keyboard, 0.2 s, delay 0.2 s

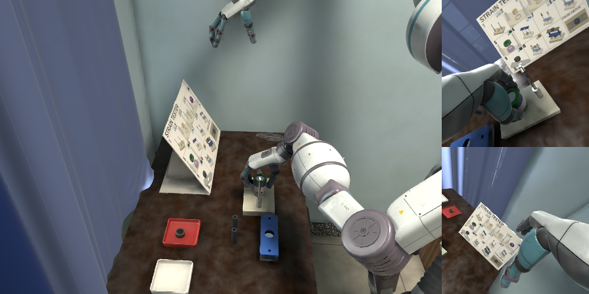R 38 507 1360, 0 100 0, -99 0 -16, 119, tips 21 -14 152, 30 130 154, 6 130 155. L 121 902 1018, -2 100 1, 100 2 -8, 40, tips 21 -28 153, 34 -89 155, 9 -88 154. Base. Camera 976, -1 59 81, 100 2 0

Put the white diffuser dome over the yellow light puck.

L> a2 f4 s1 l3 x15
